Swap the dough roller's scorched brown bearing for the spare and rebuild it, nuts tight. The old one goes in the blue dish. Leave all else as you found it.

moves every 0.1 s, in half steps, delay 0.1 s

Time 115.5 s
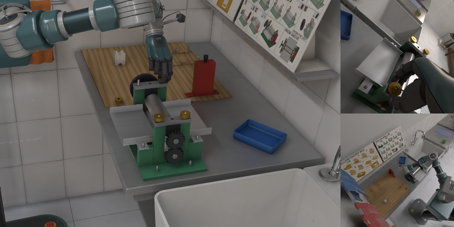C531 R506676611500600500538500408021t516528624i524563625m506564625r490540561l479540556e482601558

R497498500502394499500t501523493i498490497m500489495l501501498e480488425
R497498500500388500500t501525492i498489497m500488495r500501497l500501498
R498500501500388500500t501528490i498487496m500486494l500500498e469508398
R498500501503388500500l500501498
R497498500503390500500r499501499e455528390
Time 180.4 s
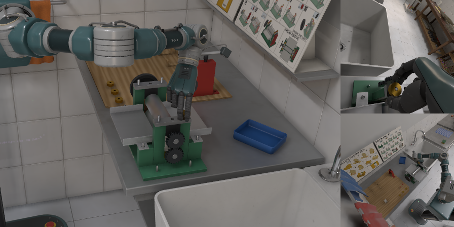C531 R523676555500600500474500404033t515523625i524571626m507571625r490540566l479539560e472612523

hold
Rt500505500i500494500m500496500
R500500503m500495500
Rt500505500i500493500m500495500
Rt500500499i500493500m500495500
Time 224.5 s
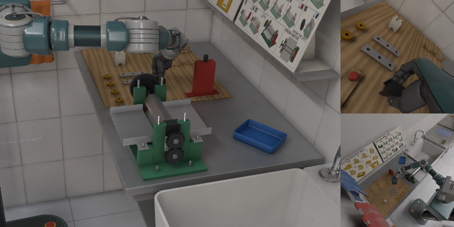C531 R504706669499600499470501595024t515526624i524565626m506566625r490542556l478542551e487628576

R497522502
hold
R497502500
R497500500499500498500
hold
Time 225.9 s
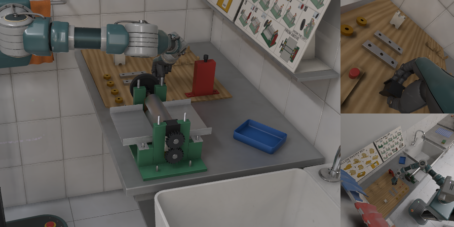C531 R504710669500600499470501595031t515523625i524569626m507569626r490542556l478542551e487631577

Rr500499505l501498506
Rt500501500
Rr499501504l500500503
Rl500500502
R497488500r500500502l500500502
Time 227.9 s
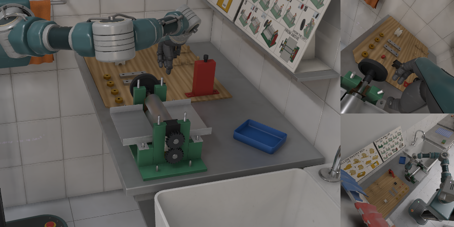C531 R509667609501600500470500595035t515522625i524572626m507572626r490540566l478540559e472610524

R507516375500500500500e452532431
R509520374e447528435
R509520374
R508520377
R508522380
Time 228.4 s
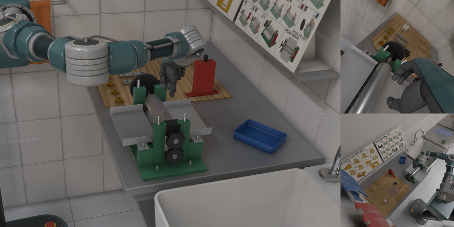C531 R511671577501600501470500595035t515522625i524572626m507572626r490540566l478540559e459616506

R507520385
R506524407499500498500
R502534440
R501542472
R500544490
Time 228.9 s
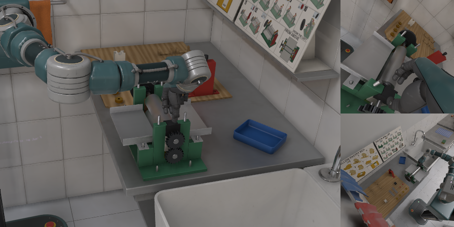C531 R513678553501600501470500595035t515522625i524572626m507572626r490540566l478540559e449623498

R497534500
Re502494503
R497502502
hold
Rm500502500
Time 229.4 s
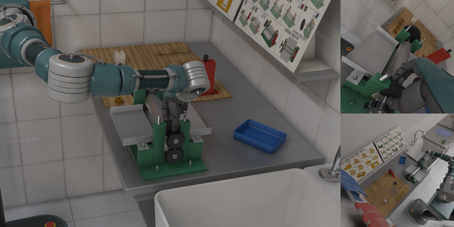C531 R513684553501600500470500596034t515522625i524571626m506571625r490540566l478540559e450623499

Rt500504500i500496500m500497500
Rt500506500i500494500m500495500
Rt500506500i500494500
Rt500503500i500494500m500495500
Rt500504499i500497499m500498499
Rt501511497i499495498m500496498r500501498l501500499
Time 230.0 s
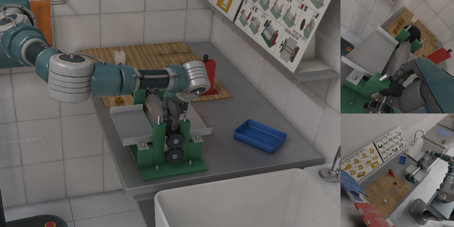C531 R513684553501600500470500595027t515525625i524567626m507567626r490540566l478540559e450623499

Rt501518495i499493497m499494497r500500497l501500497
hold
R498496501i499491498m499493498r500500497
R497482502r500500497l500500498
R497466502l500500498
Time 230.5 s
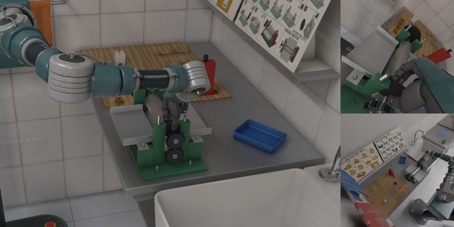C531 R513684553501600500470500596024t515527624i524566625m506566625r490540563l479540557e450623499

R496454501r500500497l500501498
R497450502
R497450502r500501497l500501498
R498454501
R498470501
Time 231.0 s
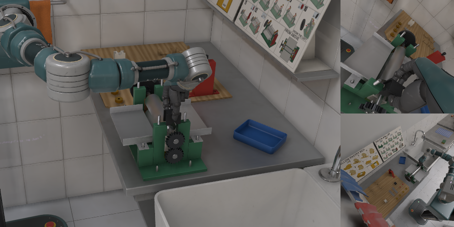C531 R513674553501600500470500596024t515527624i524566626m506566625r490540559l478541554e449622498

Rt502517495r500501498l500501498
hold
hold
R496480511t502516496m500492497r499502499
R494462525
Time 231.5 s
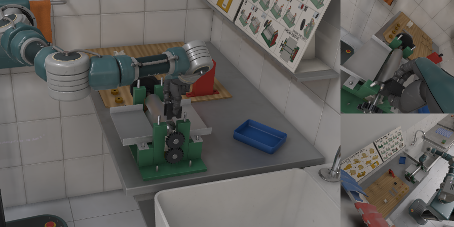C531 R513670553501600500470500596024t515527624i524566626m506567625r490541556l478542551e449621498

R495460559
R494472591
R493484612e540472535
R492492617e546472543
R492494617500500500500e548472549
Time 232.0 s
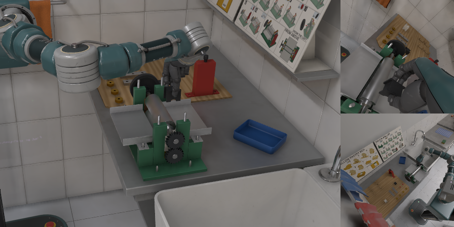C531 R513663569501600500470500595024t515527624i524566626m506566625r490543556l478542551e455617503

R491494619e548480552
R492494617e547476557
R492494617e546476563
R492494617e547478570
R492498617e545484574
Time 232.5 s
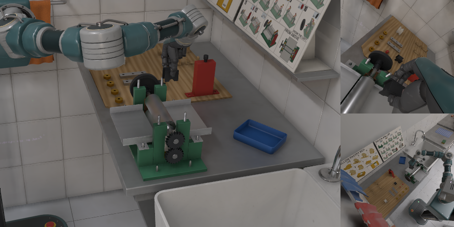C531 R512662599501600499470501595024t515527624i524566626m506566625r490543556l478542551e467610518

R494510616e544490580
R493522615e542494584
R493536612
R492544607500500500500
R494554603
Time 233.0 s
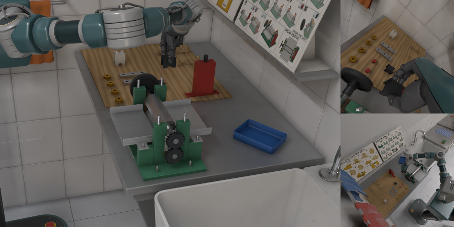C531 R511665629501600500470500595024t515527624i524566626m506566625r490543556l478542551e479607539

R493558602e527522590
R493560599
R493560599
R495560601
R495560601e507542603
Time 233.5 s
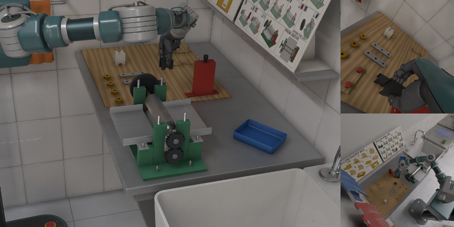C531 R510680656500600499470501595024t515527624i524566626m506566625r490543556l478542551e485613562

R495562601
R495564598
R495568588
R495570575
R496562551e480550569
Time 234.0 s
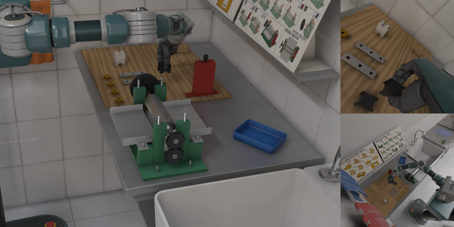C531 R509697681500600499470501595024t515527624i524566626m506566625r490543556l478542551e485626588

R498548530
R501536512
R498532501
R499518498
hold
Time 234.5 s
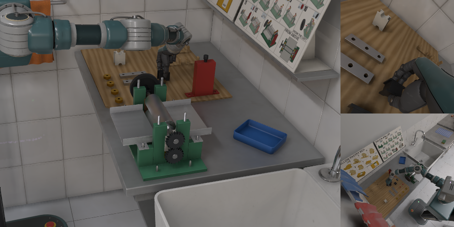C531 R509709689500600500470500595024t515527624i524566626m506566625r490543556l478542551e481636598

hold
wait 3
R499498498
hold
hold
hold
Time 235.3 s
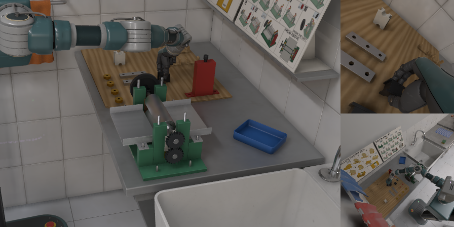C531 R509710688500600500470500595024t515527624i524566626m506566625r490543556l478542551e481636598

Rt501508498i499495499m500496499
Rt499500500i500499500m500499500
Rt500499500i500501500m500501500
Rt500499500i500502500m500502500
Rt500499500i500503500m500503500
Rt500498500i500503500m500503500
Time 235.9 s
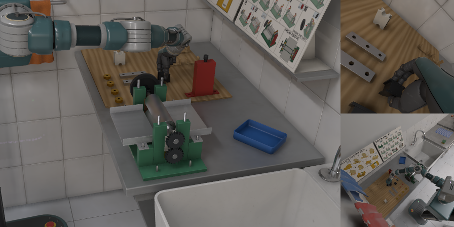C531 R509710688500600500470500595028t515524625i524567626m506568625r490543556l478542551e481636598

Rt500496500i500504500m500503500
Rt500497500r500499502l500499501
Rt500499500r500498506l501498505
Rm500501500r500499505l500499503
Rr500499503l501499505
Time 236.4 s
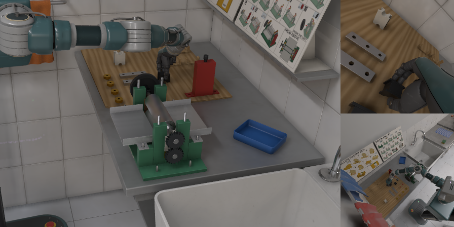C531 R509710688500600500470500595035t514521625i524572626m506571625r490542558l478541553e481636598

Rr501498504l501499504
R497488500
R497468500r500499503l500499502
R497450500l500500501
R496444501r500501501l500500501e504478492
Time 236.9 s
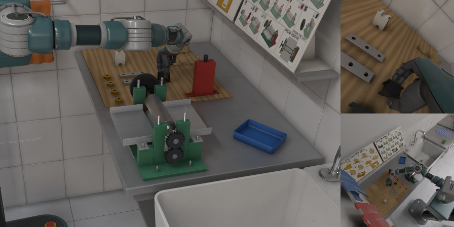C531 R509707688500600500470500595035t515521625i524572626m506572626r491539564l479539558e482635598

R496456501r500501501e502486493
R497478500r500501501
hold
hold
hold
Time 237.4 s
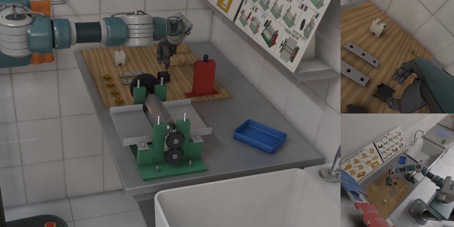C531 R509699688500600500470500595035t515521625i524572626m506572626r490540566l479539559e483631596

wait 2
Rt500497501i499505501m500502500r500500501
Rt500487502i499516502m500511502r500498512l501499504
Rt500475500i498523500m499522501r498508538l501500525
Rt501472497i498527497m498527500r497539554l497523546
Rt501479497m498524498r497565541l492558540
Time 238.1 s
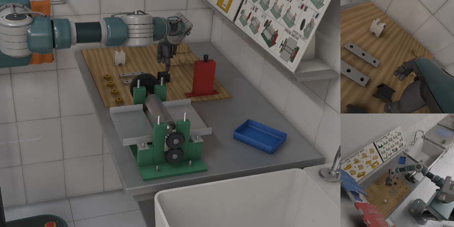C531 R509699688500600500470500595070t514504626i523591627m506588627r490541592l480536575e483631596

Ri499510498r498551519l493560519
Rm499506499r501527501l495542497
Rr501512498l500515494
Rt500499500l500507496
R496496498t500506501i500498501m500497500r500500499l501498501
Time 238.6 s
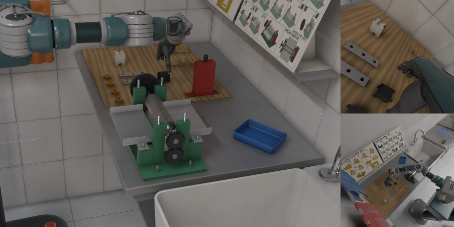C531 R509699688500600500470500595096t515488623i521606624m504606625r488603622l472601604e483631596

R495488484500502500500t500511501i500492501m500492500r500491499l500494503
R496476465500504500500t500514501i500489501m500488500r500489500
R497460437500506500500t500511501i500487500m500488500r500489500l500493503
R495446415500508500500i500489500m500488500r500495500l500494503
R494438398500514500500i500496500m500495500r500496500l500493503e510434389
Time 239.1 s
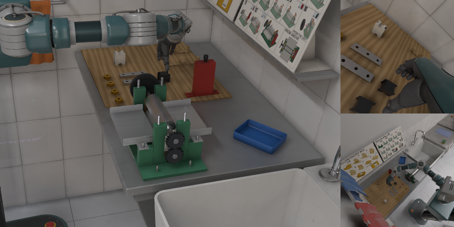C531 R509693679500600500473500596074t515503627i521592625m504593625r488592622l472595607e485626587

R493434394500520500500t500501498i500496500m500495500r500495500
R492432392498524501500t500496499m500499500
R492432395498528501500t500503500i500494500m500496500
R492436392498532501500i500499500m500499500e467434392
R494440391500536500500i500499500m500499500
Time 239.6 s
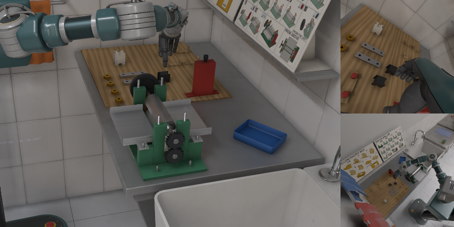C531 R508676652501600500493500600066t515504625i521584625m504586625r488587622l472589609e484609557

R492454385498544501500t500510500i500497500m500497500
R491470381498552501500t500501500i500502500m500501500e445486381
R491484378498558501500m500501500l500501500e443522375
R493494377500562500500i500503500e439550375
R494502378497568500500e434558386
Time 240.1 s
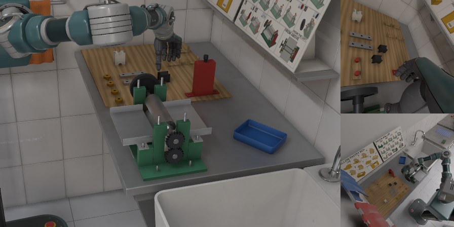C531 R506668621500600501536499593062t515509625i521586626m504586625r488587622l472589609e470601526

R494510378497572500500l501500500e431562402
R493530384497574500500
R494548391498572501500
R496556407498566501500l500501500
R497558424497556500500
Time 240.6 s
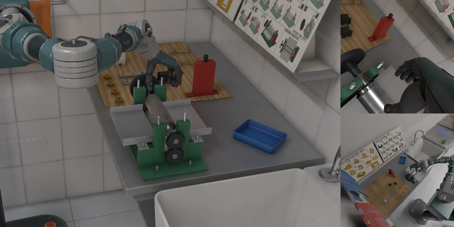C531 R505675590500600501584499554064t515508625i521586626m504586625r488587622l473589609e453616502

R496566455497534500500
R495572481
R499564496e504522499
R500548500e506520505
R498526501e503514500
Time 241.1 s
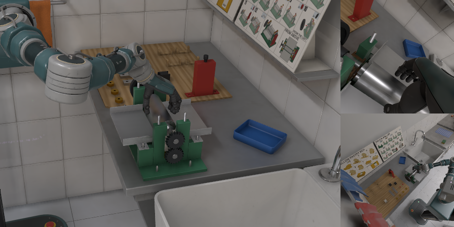C531 R505691582500600500593500536064t515508625i521586626m504586625r488587622l473588609e449623498

hold
R496498501
hold
Ri500498500m500497500r500498500l499500500
Rt500502500i500495500m500495500r500495500l500497500
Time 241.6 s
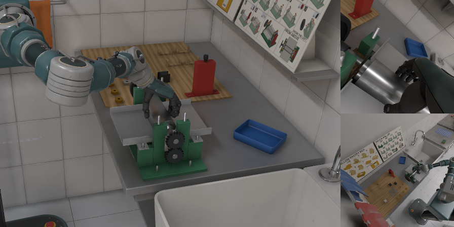C531 R505693582501600500593500536064t515508625i521586626m504586625r488587622l473588609e450625498

Rm500495500l500498500
Ri500495500m500495500r500495500l500500499
R497500502t500503500i500495500m500495500r500495500
Ri500495500m500495500r500495500l499503498
Rt500503500i500495500m500495500r500495500l499508498
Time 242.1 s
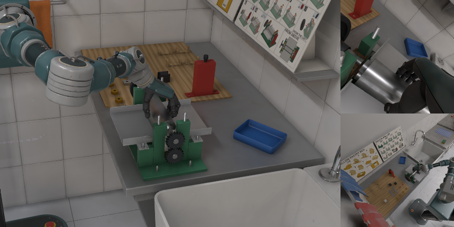C531 R505693582501600500593500536053t515510625i521579626m504579625r488579622l474583611e450625498

Rt500503500i500495500m500495500r500495500
Rt500504500i500499500m500495500r500495500
Rt500505500m500499500r500495500
Rt499505500i500501500m500501500r499500500
Rt500508499i500495499m500497499r500498499
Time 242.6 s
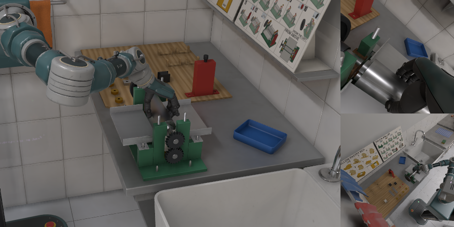C531 R505693582501600500593500536046t515515625i521576626m504575626r488574622l473591609e450625499

Rt502526494i499485497m500490497r500495499l500499500
Rt504541485i499475493m500485495r501493498l500498501
R498494501t505546481i499473492m501484494r501492498l500497501
R497480500t504546481i499472492m501482495l500497501
R498462501r500492498l500498500
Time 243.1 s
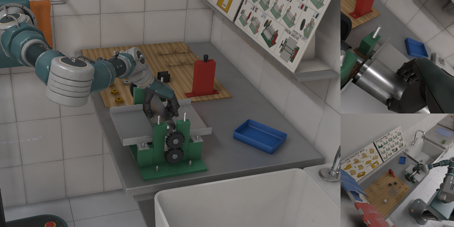C531 R504693582500600499593500536040t516519624i521575625m504574625r488574622l473588610e450625498

R498436504
R496416505i500471491
R497396502l500499500
R497392502
R497408502
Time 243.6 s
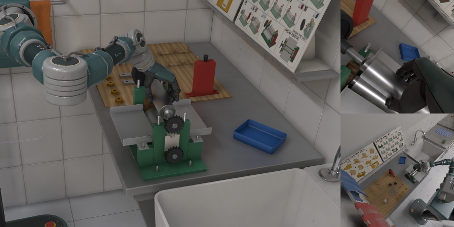C531 R504676582500600500593500536040t517519625i522575626m504573626r487573621l472586609e447623497

R497436502
R498462501
hold
hold
hold
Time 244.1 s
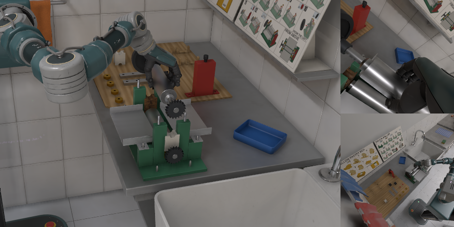C531 R504666582500600500593500536040t517519625i522574626m504573626r487573621l472585610e447621497

Rt501546481m500483494l500499500
hold
R498492504
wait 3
Rt501546481l500499500
B500501500
B500508500
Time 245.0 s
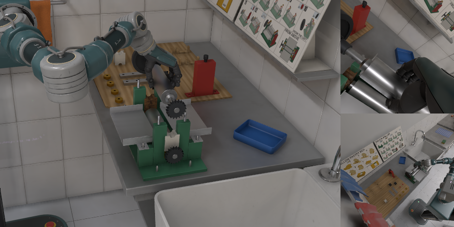C531 R504667582500600500593500536040t517519625i522574626m503573626r487573621l472584610e447621497

R495490504 B500521500
B501537500
B501551501
B502560501
B502563501
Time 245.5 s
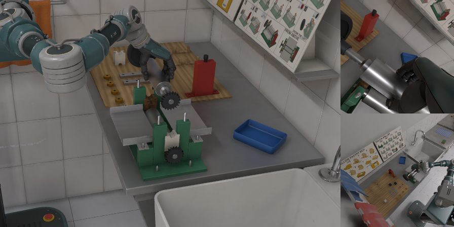C531 R499667598500600500593500536040t516518625i522574626m503573626r487573621l472583610e444621510

B502560501
R499492493500502500500 B501553501
B501542500
R499492496 B501528500
B501512500
